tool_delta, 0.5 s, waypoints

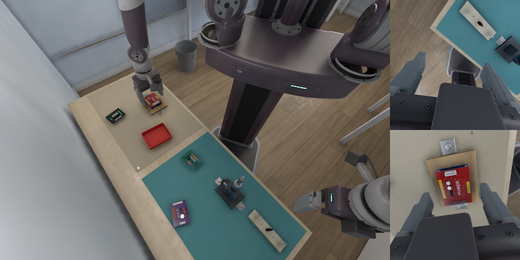R -178 578 519, -1 100 0, 77 1 63, 80. L 304 448 46, 0 100 0, -94 0 35, 94. Base. Camera 634, 1 85 52, 100 -2 0

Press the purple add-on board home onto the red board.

R409477460500499443500 L500499500500500500500 B500500500
